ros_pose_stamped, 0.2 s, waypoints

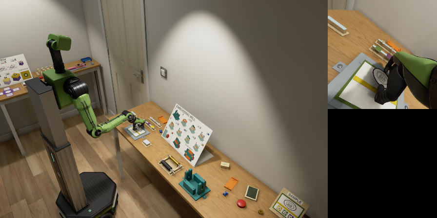R 497 -199 18, 0 -1 -100, 99 -11 0, 23, tips 16 20 106, 16 73 108, 6 43 69, -10 41 61. Base. Camera -531 -1608 1390, 57 60 -56, 72 -69 -2
pose: {position: {x: 0.4972, y: -0.1986, z: 0.0178}, orientation: {x: 0.745, y: 0.667, z: -0.002, w: 0.002}}
gripper: {position: 0.0234}
thumb: {thumb_x: 0.0161, thumb_y: 0.0198, thumb_z: 0.1065}
index: {index_x: 0.0164, index_y: 0.0732, index_z: 0.1079}
middle: {middle_x: 0.0063, middle_y: 0.0432, middle_z: 0.0690}
ring: {ring_x: -0.0102, ring_y: 0.0412, ring_z: 0.0609}
base: {forward: 0.0000, left: 0.0000, turn_left: 0.000}

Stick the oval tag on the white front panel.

pose: {position: {x: 0.4964, y: -0.1992, z: 0.0187}, orientation: {x: 0.748, y: 0.664, z: -0.002, w: -0.002}}
gripper: {position: 0.0196}
thumb: {thumb_x: 0.0159, thumb_y: 0.0220, thumb_z: 0.1056}
index: {index_x: 0.0166, index_y: 0.0698, index_z: 0.1068}
middle: {middle_x: 0.0062, middle_y: 0.0432, middle_z: 0.0689}
ring: {ring_x: -0.0102, ring_y: 0.0413, ring_z: 0.0611}
